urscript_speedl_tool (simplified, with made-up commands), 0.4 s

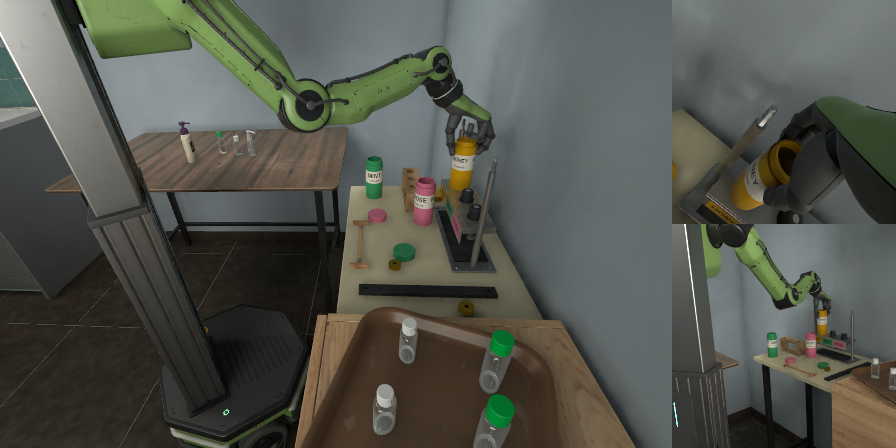R 297 309 779, 3 100 -2, 100 -2 5, 42, tips 16 17 124, 24 75 125, 5 74 124, -10 43 56. Base. Camera 1292, -3 55 84, 100 6 0

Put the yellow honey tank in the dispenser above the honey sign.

speedl(in_tool([0.003, 0.004, -0.025, 0.00, 0.00, 0.00]), a=5)
rq_move(129)
set_thumb([-0.009, -0.112, 0.036])
set_index([0.007, 0.060, 0.013])
set_middle([-0.001, 0.059, 0.017])
set_ring([0.000, 0.000, 0.000])
set_base([0.000, 0.000, 0.000])
